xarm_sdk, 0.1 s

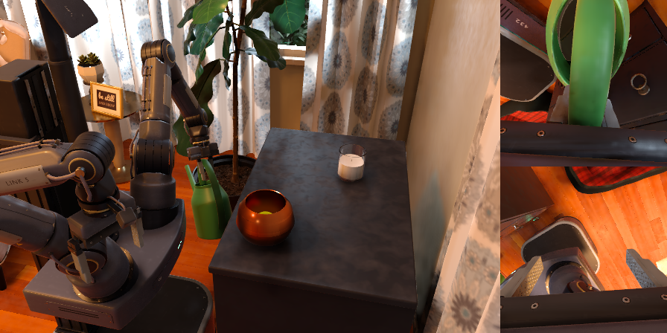R 219 -309 887, 0 0 -100, -42 -91 0, 110. L 122 485 541, 28 -38 -88, 80 60 -1, 26. Camera 633 -862 1494, -21 82 -54, 97 24 -1
right.set_servo_cartesian([219.4, -309.5, 886.9, 179.9, 0.0, -25.0])
right.set_gripper_position(850)
left.set_servo_cartesian([122.1, 485.0, 540.6, -179.7, 28.5, 127.4])
left.set_gripper_position(199)

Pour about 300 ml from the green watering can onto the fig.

right.set_servo_cartesian([219.5, -309.6, 886.8, 180.0, 0.0, -25.1])
left.set_servo_cartesian([123.3, 475.4, 545.7, -179.8, 32.1, 120.9])
left.set_gripper_position(0)
